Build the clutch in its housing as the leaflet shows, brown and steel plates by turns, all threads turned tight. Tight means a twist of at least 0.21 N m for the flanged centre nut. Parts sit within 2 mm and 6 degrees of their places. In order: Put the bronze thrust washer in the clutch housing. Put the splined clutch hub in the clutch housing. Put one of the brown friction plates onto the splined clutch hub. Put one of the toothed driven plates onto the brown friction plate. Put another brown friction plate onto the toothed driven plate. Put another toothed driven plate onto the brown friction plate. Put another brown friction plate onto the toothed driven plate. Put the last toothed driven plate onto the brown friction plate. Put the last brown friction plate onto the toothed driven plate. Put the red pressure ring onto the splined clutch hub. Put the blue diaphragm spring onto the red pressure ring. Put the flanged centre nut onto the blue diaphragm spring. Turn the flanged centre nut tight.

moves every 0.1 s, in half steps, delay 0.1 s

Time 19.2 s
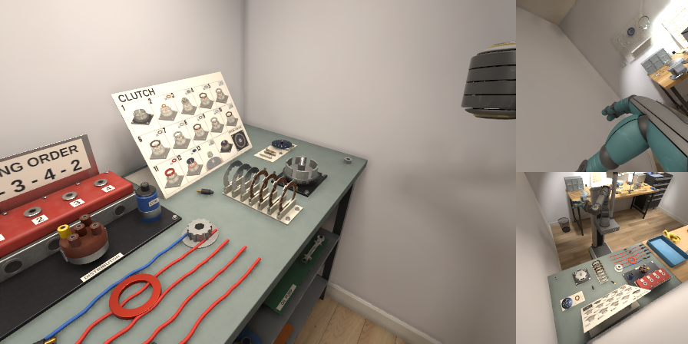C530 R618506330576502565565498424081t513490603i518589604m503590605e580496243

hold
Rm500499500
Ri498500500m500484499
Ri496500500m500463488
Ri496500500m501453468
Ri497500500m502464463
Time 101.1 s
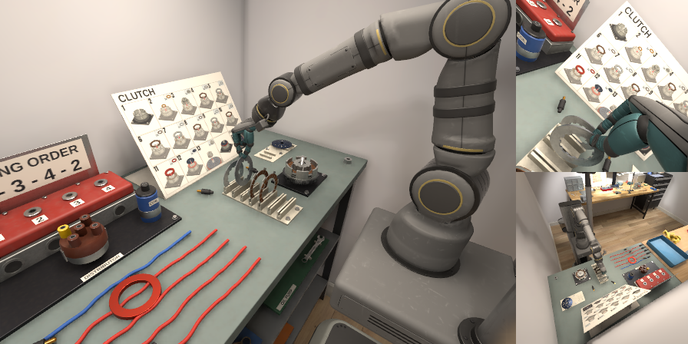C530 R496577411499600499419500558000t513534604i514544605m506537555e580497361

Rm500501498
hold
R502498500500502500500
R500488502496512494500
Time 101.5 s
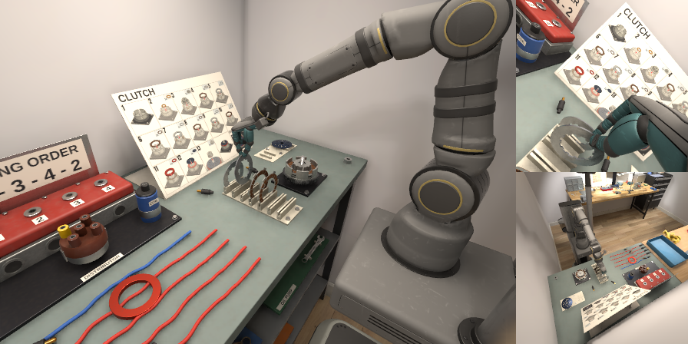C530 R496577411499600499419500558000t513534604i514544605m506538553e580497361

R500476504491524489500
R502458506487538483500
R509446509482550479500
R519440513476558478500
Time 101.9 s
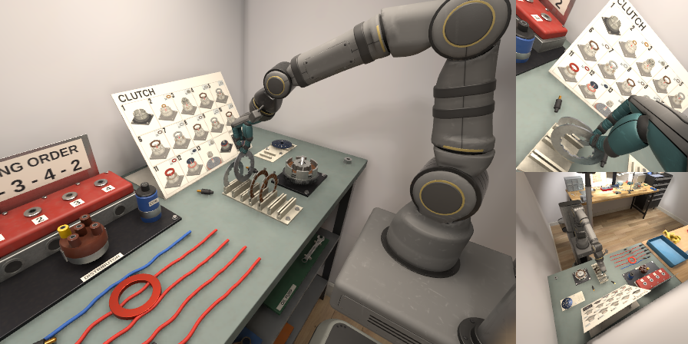C530 R496573411504600494427507568000t513534604i514544605m506538553e579497361

R527440516472564476500
R537446517468564478500
R543454519467566482500
R552468522465566486500
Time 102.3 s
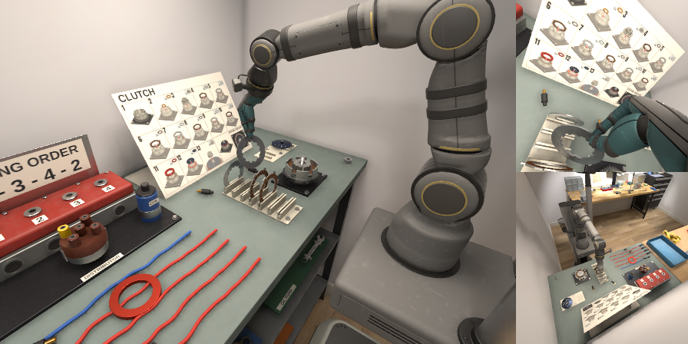C530 R501563413512596475459528587000t513534604i514544605m506538553e575498363

R558480524463566491500e498508530
R564492526462564495500
R570502525462564497500
R572514525462564501500
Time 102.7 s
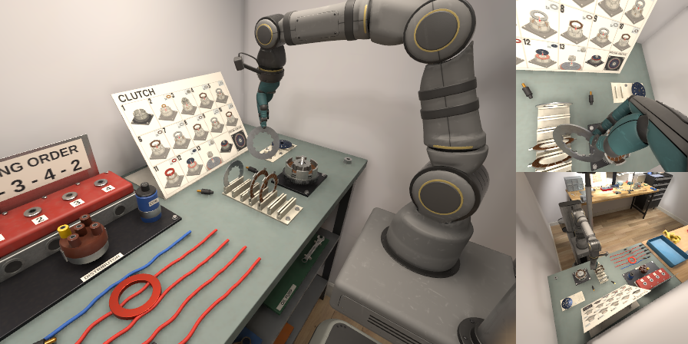C530 R511558416502587450499550587000t513534604i514544605m506538553e574499368

R574522525462564505500
R576526525463564511500
R576528525465564513500
R576530525467564516500
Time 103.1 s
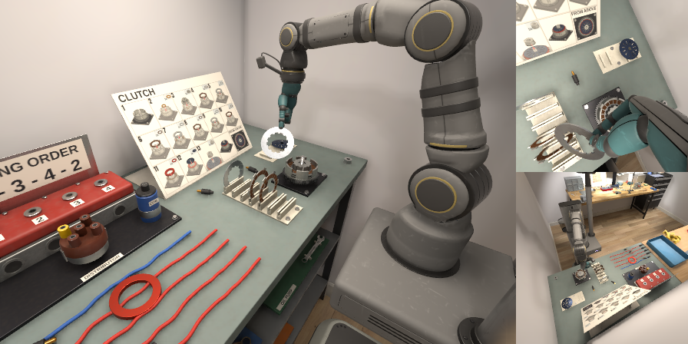C530 R523561420476573435529569567000t513534604i514544605m506538553e578499371

R576532523469564520500
R574532519472566524500
R569532515474566526500
R563532514476564528500i502491496
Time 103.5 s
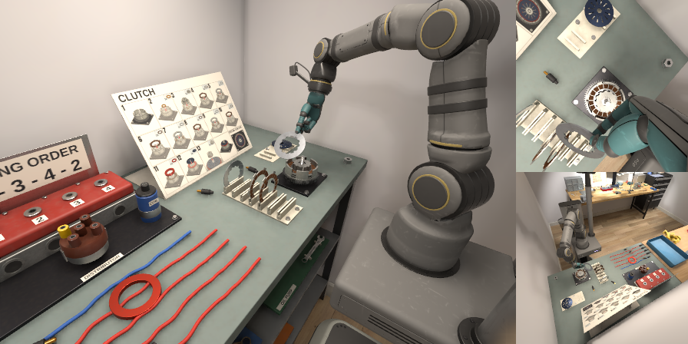C530 R534565424447557437540582540000t513534604i514544605m506538553e583498371

R559532512478564530500
R553532510482564533500
R545534507486564533500
R536536503490564535500
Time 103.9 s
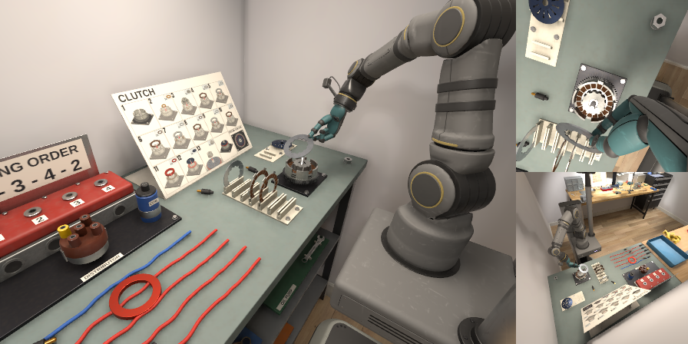C530 R546571427413533463533594508000t513534604i515544605m506538553e588497369

R528536500494560532500
R518536499496554530500
R510536499500544524500i501493497
R504544500499530516500
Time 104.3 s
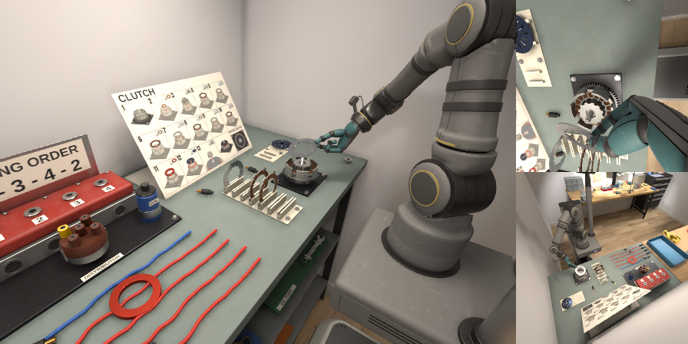C530 R551577428401512498512599494000t513534604i515544605m506538553e591497367

R502550500501516508500
R500538500
R500518500500502500500
hold
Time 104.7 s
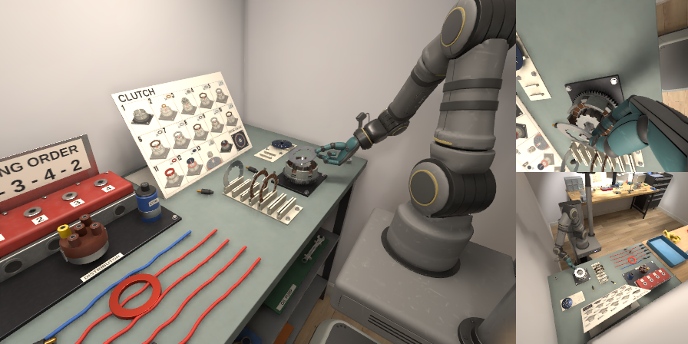C530 R552585429401504512504600493000t513534604i515544605m506538553e591498370

hold
hold
hold
hold
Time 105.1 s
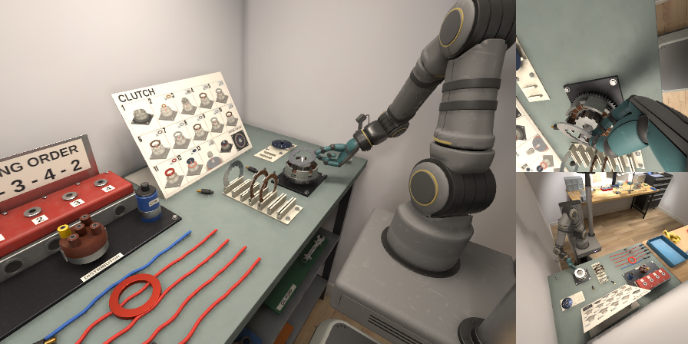C530 R552585429401505512504600493000t513534604i515544605m506538553e591498371

R498500500
hold
hold
R498508498490500507500
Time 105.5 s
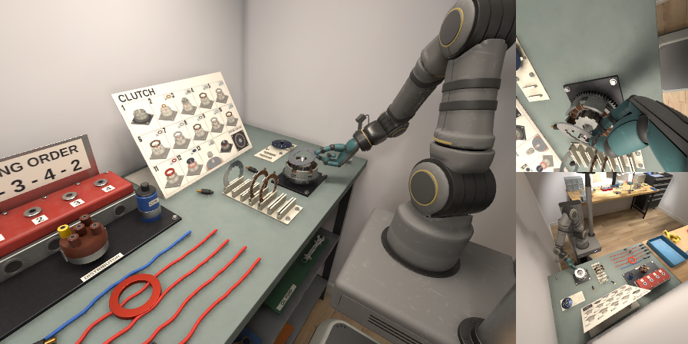C530 R551585428401505512504600493000t513534604i515544605m506538553e591498370

R500516498483500511500
R500520498477502514500
R500518498479502512500
R500512498487500509500
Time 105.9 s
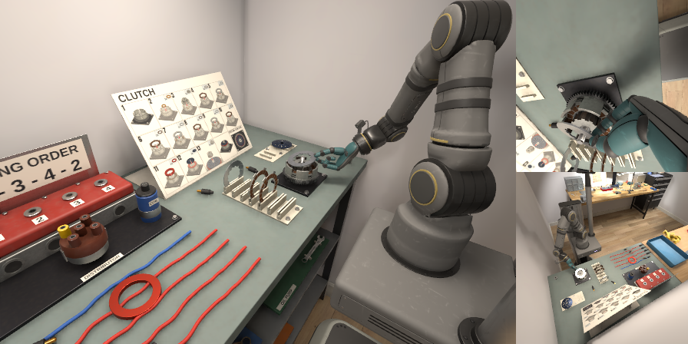C530 R551588428401500512498599483000t513534604i515544605m506538553e591499375

R500506500494500504500t502508497i500493497
hold
hold
R502500502500496498500
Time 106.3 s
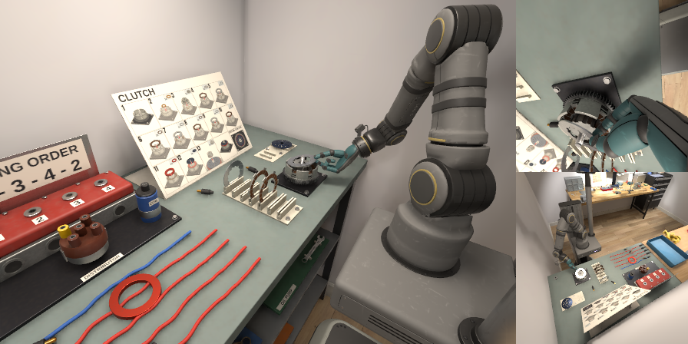C530 R551589428401497512495598479000t513534604i514544605m506538553e591501379

R502500504502492498500
hold
R500500502
hold
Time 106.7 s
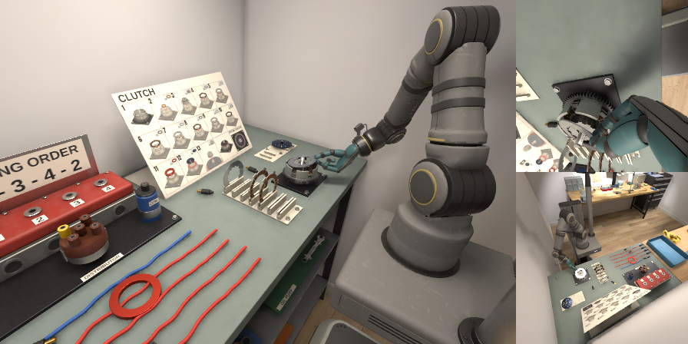C530 R552589428400498509497598479000t513533604i514544605m506538553e591501379

hold
R500500500504502502500
R500500498510502501500
R500502498510502501500
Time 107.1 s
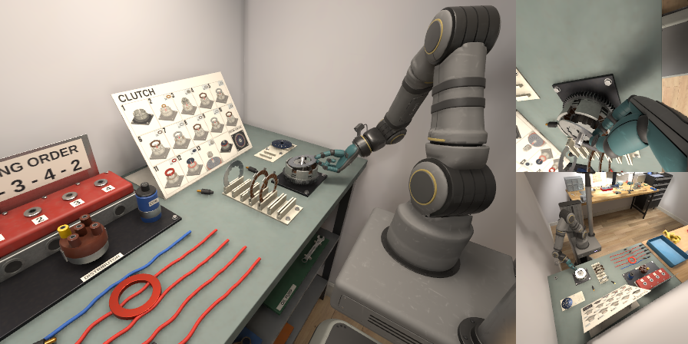C530 R552589428400498509496598481000t513533604i514544605m506538553e591501379

hold
R498504502
R498506502500500502500
R500506502500500504500
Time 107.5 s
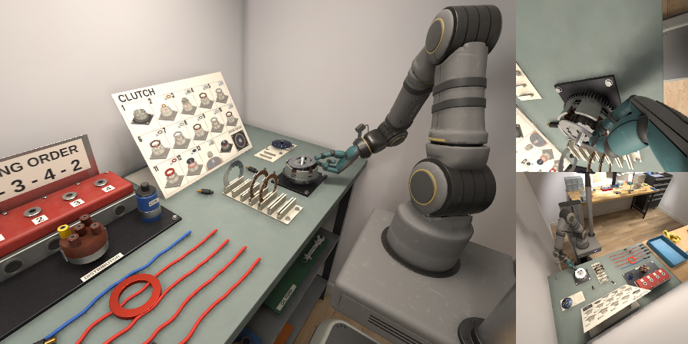C530 R552590428401497510496599485000t513533604i514544605m506538553e591501379

R500506500500500506500
R500508500501500508500
R500510500501500510500
R500510500501500510500
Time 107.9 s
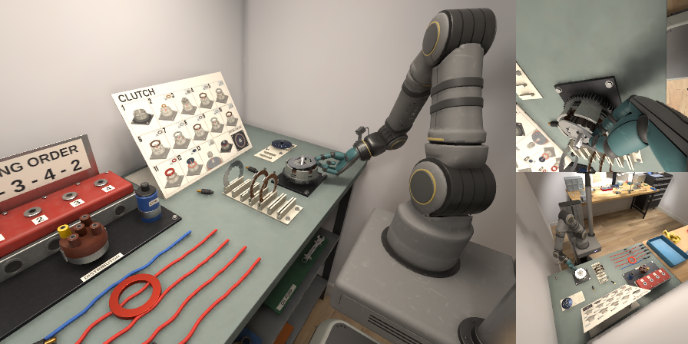C530 R552591428401493510492599485000t513533604i514543604m506538553e591502381

R500508498
R498504498500500496500
R498500498499500486500
R496498498499500486500
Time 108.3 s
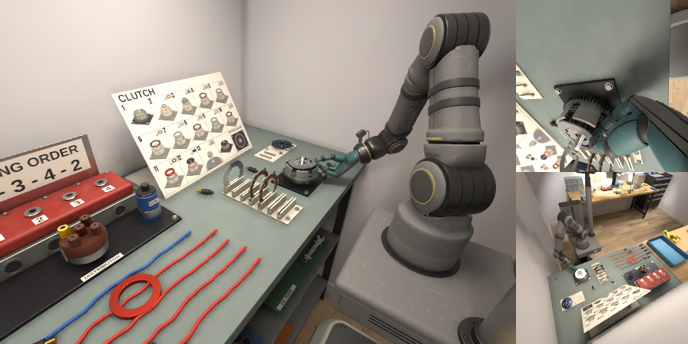C530 R552592428401490510489598485000t513533604i514543604m506538553e591504384

hold
R498498500
hold
hold
hold
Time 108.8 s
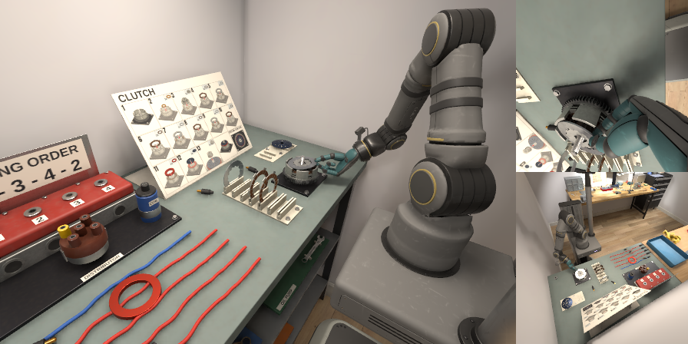C530 R552592428401497510495599485000t513533604i514543604m506538553e591502381

R500500500498500500500
R498500502498498500500
hold
R498500502500496500500t502507498i501497499
R498500500500498500500m500500501
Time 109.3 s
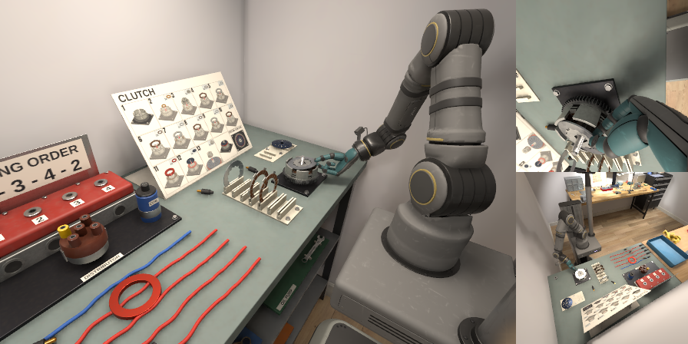C530 R552592428400497509495599484000t513533604i514544604m506538553e591502382

R498500496500502500500
R498500494500504500500i500495498
R500498494500506500500
R500498494500506500500t501507498i500494498
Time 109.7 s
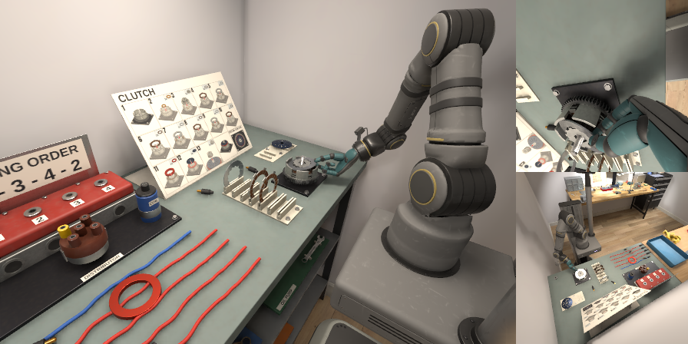C530 R552592428401497510495599484000t513534604i514544605m506538554e591502382

R500498496t501508498i501493498
R500498496500500500500t501509497m500500499
R498500498
R498500500500496500500i501492497
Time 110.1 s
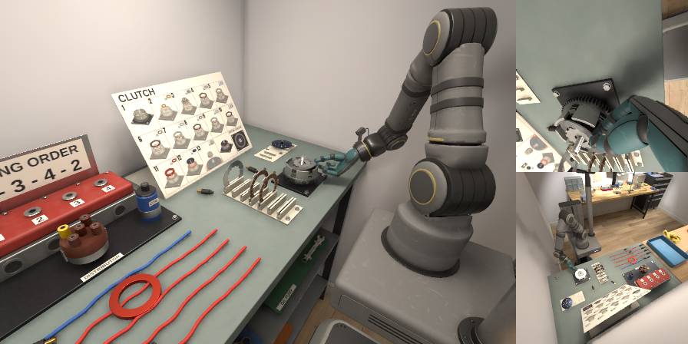C530 R552592428401497512495599485000t513534604i514545605m506538553e591502381

hold
hold
hold
R498496500t501504499i501496499
R498496502t500501500i500501500
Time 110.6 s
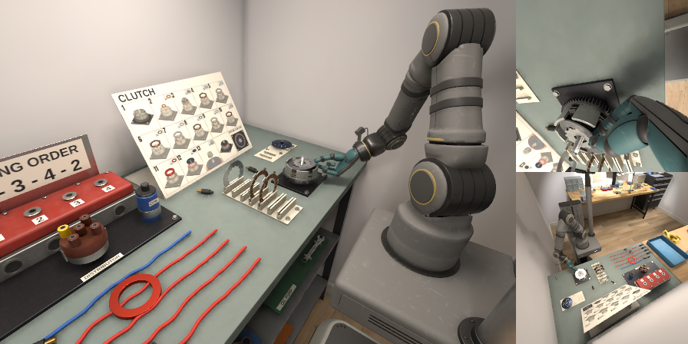C530 R552592428401497510495599485000t513534604i514544605m506538553e591502381

R498494504t500499500
R498492506t500499500i499501500
R498492504t500498500i499502500
R500492502t500497500i499503500
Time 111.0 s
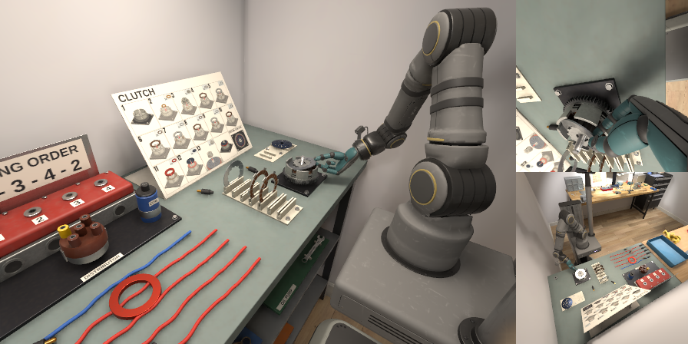C530 R552591429401497510495599485000t513532605i514546606m506538553e591502381

R508494501t500495500i499506500m500499503
R516496501i499507499m500498504
R520498499i500505500m500499506
R520498499498500500500i500501500m500500503
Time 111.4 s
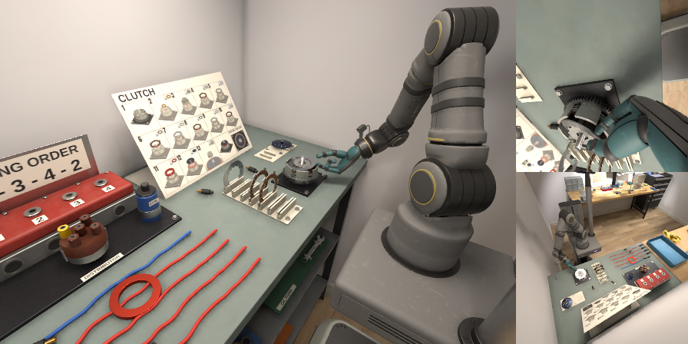C530 R554590429401497510495599485004t513528605i513553605m506536556e591502380

R516494499496500496500t500499500m500500502
R512488499493498488500m500500502
R502476496488498479500
R493468492482496469500
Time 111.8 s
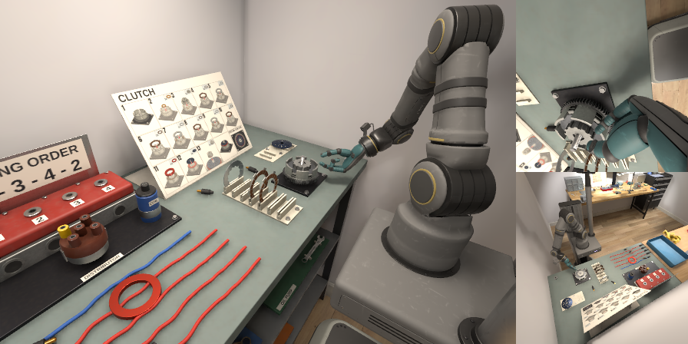C530 R557589428400501510499598482005t513527605i513553605m506536559e592501379

R479458487475496458500m499500502
R465454480468496450500
R446454472466496444500m500500502
R431456467464496442500
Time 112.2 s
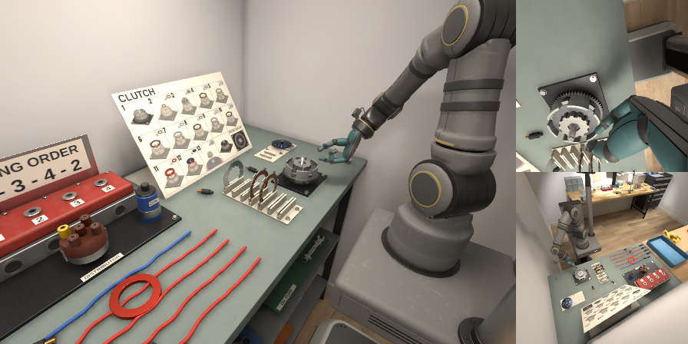C530 R553582425404528505525591467005t513527605i513553605m505536561e590497368

R419460462464494440500
R413464458464494440500
R411468456464494438500
R411472456464496440500
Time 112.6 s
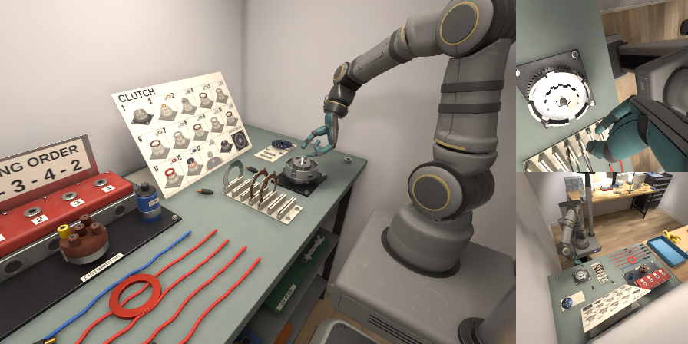C530 R539576417421561491557566451005t513527605i513553605m506536562e586496365

R415480460464496440500
R421488464464496442500
R438498472466496446500
R454506479471496452500
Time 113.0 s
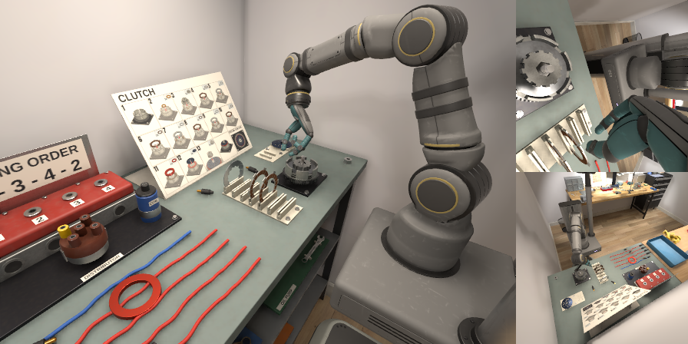C530 R525573409449582473577528442005t513527605i513553605m506536562e574502375

R471510488477498462500
R483510493482498473500
R492506497489498485500
hold
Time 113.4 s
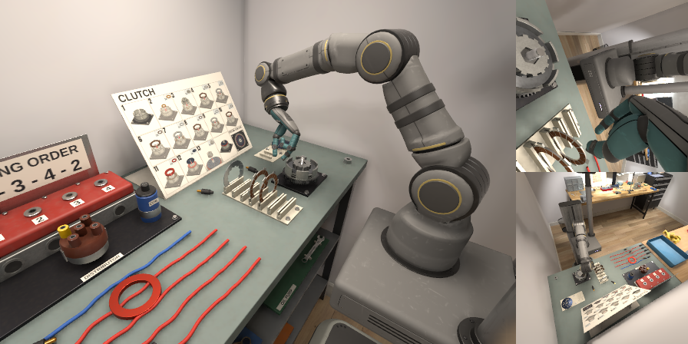C530 R520575407470587460581502441005t513527605i513553605m506536562e563511383

hold
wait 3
R502500502
hold
hold
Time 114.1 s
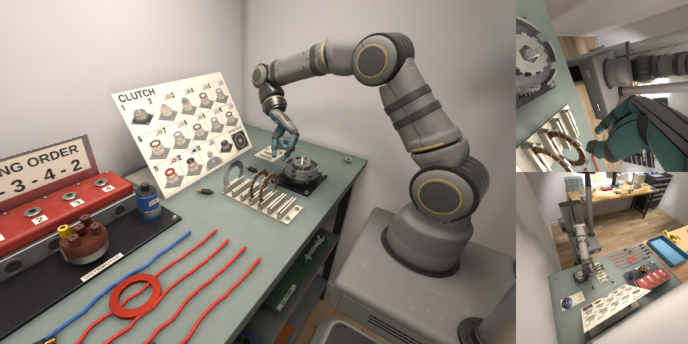C530 R520575406471586459581500442005t513527605i513553605m506536562e562512384

hold
R493520490
R489538481500502500500e498502504
R486544479
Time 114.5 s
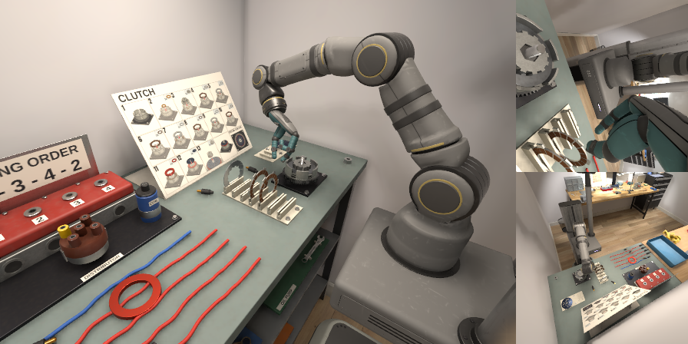C530 R520577406471586459581500442005t513527605i513553605m506536562e562512384

R489534485
R491526489
R491522489
R495516492
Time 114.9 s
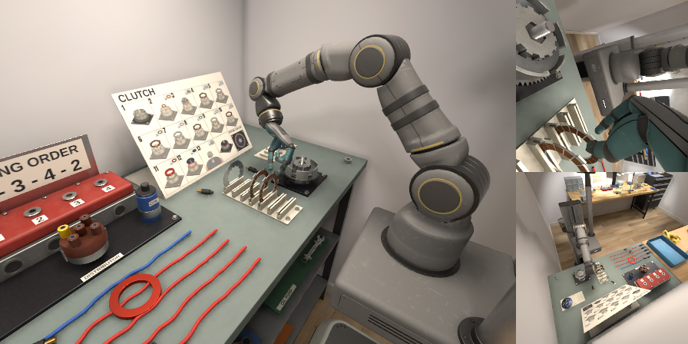C530 R518584403471586459581500441005t513527605i513553605m506536562e561513384

hold
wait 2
Rt500503500i500497500
Rt500505500i500495500
Rt500505500i500495500
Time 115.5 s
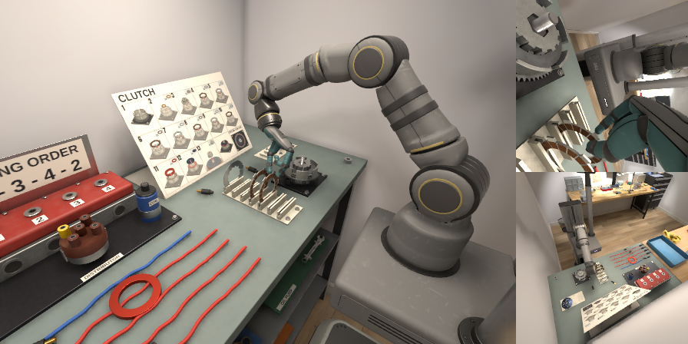C530 R517585402471586459581500441005t513527605i513552605m506536562e560513384

Rt500505500i501494500
Rt500505500i501494500
Rt500505500i501494500
Rt500502499i500497499
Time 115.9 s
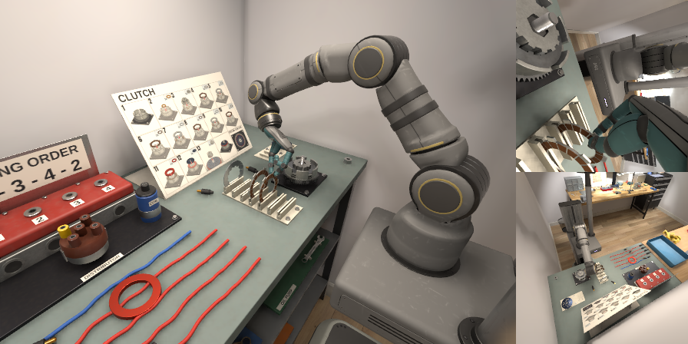C530 R517585402471586459581500441000t513532605i513547606m506536562e560513384

Rt501506497i501493497m500500498
Rt501508497i501492497m500500497
Rt501509497
R500496502m500500497
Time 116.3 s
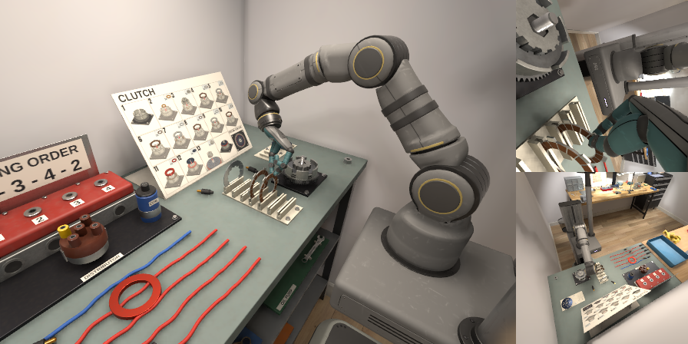C530 R517585402471586459581500441000t513533604i514545605m506536560e560513384

R500482502i501492497m500500497
R500468502
R500458500m500500497
R500458500
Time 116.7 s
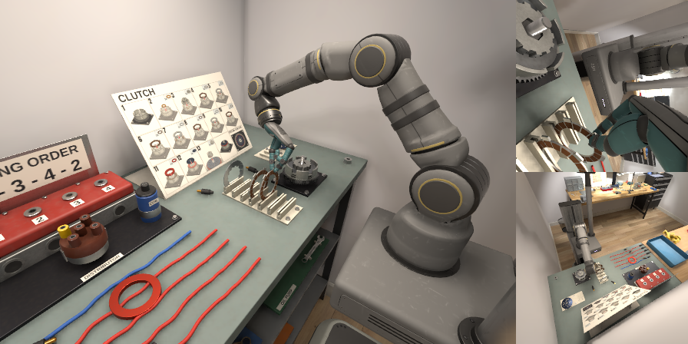C530 R517583402471587459581500441000t513534604i514545606m506536557e561513384

R500470500
Rm500501498
hold
hold
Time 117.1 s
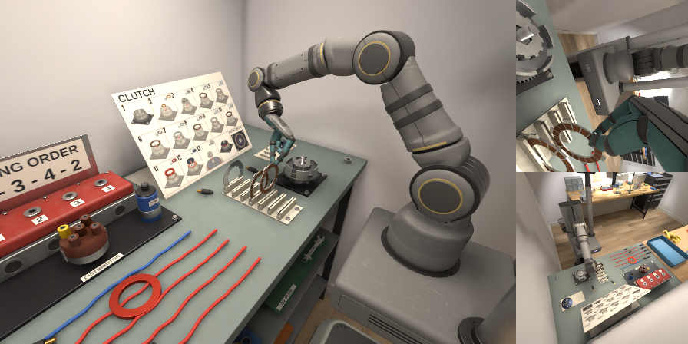C530 R517577402471587459581500441000t513534604i514545605m506537554e562511383

R502466502505498508500
R504432504511498515500
R511396507520498525500
R521388513524498532500
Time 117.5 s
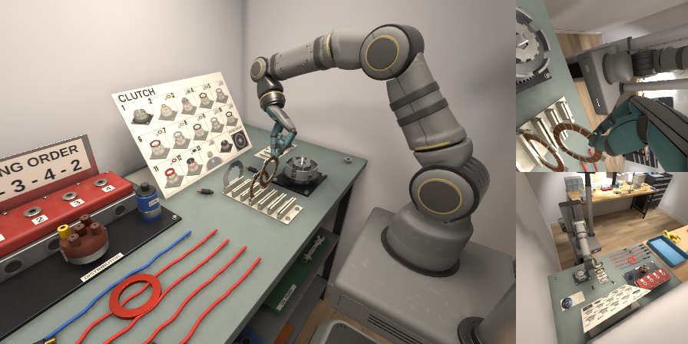C530 R517572402467586462581505442000t513534604i514545605m506537554e564509381

R540410523531498542500
R559450534535498548500
R576498547540498551500
R584532556542496553500
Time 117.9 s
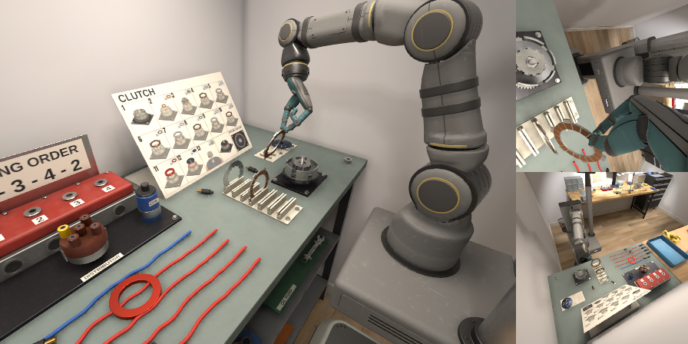C530 R523556406447582477577535446000t513534604i514545605m506537554e576499370

R591550562542496555500
R593558564542496555500
R589560562542496555500
R580562556540496555500
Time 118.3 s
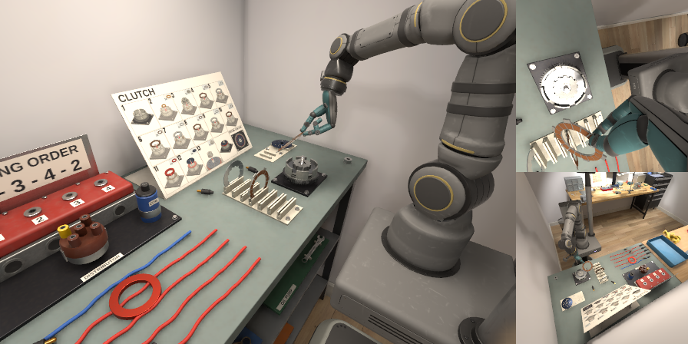C530 R540564419419558496556575464000t513534604i514545605m506537554e589495359

R568564547538498553500
R553566536536498550500
R534564524531498542500
R519558515526498532500
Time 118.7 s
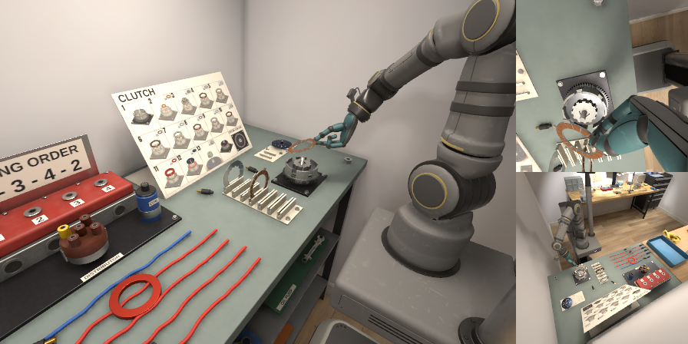C530 R551575427404528505527595484000t513534604i514545605m506537554e592495359

R509556507517500519500
R502552502509500509500
R500538500
hold
